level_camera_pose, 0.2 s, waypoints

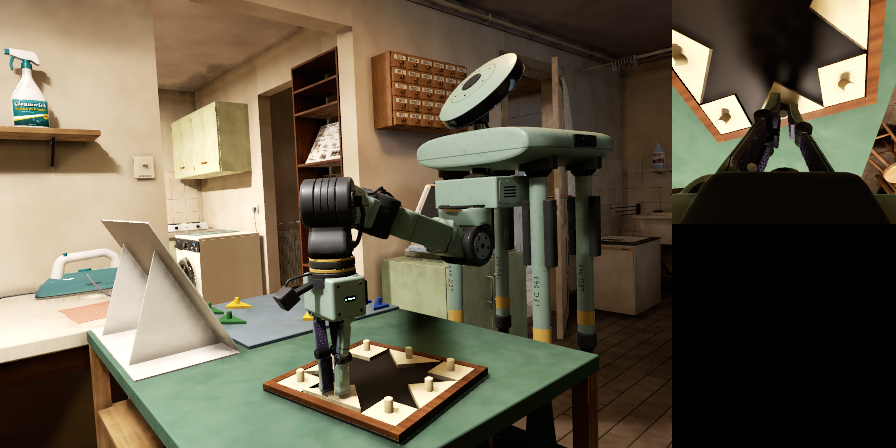R -10 254 612, 0 100 0, 51 0 -86, 9. Base. Camera 294, 0 6 100, 100 5 0
R498563403500600500551500414009 B500500500

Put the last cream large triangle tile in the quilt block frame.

R497565403500600500551500414000
